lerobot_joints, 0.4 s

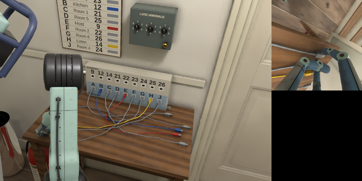R joints -29 1 133 40 26 -94, 286 272 16, 2 45 -89, 5 89 45, 34, tips 0 26 111, 21 12 147, -21 12 147. Torso joints 83. Base. Camera -409 -289 843, 80 17 -57, 24 -97 6
{"j1.pos": -29.4, "j2.pos": 1.2, "j3.pos": 132.6, "j4.pos": 40.4, "j5.pos": 26.3, "j6.pos": -94.2, "grip.pos": 24, "thumb_x.pos": 0.0, "thumb_y.pos": 25.8, "thumb_z.pos": 111.3, "index_x.pos": 21.3, "index_y.pos": 12.2, "index_z.pos": 146.8, "middle_x.pos": -21.4, "middle_y.pos": 12.4, "middle_z.pos": 146.9, "t1.pos": 83.2, "forward.pos": 0.0, "left.pos": 0.0, "turn_left.pos": 0.0}

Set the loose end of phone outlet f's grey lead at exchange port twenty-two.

{"j1.pos": -29.3, "j2.pos": 1.8, "j3.pos": 132.9, "j4.pos": 41.8, "j5.pos": 25.6, "j6.pos": -95.8, "grip.pos": 24, "thumb_x.pos": 0.0, "thumb_y.pos": 25.7, "thumb_z.pos": 111.3, "index_x.pos": 21.3, "index_y.pos": 12.1, "index_z.pos": 146.8, "middle_x.pos": -21.9, "middle_y.pos": 12.5, "middle_z.pos": 147.3, "t1.pos": 83.3, "forward.pos": 0.1, "left.pos": 0.0, "turn_left.pos": 0.0}
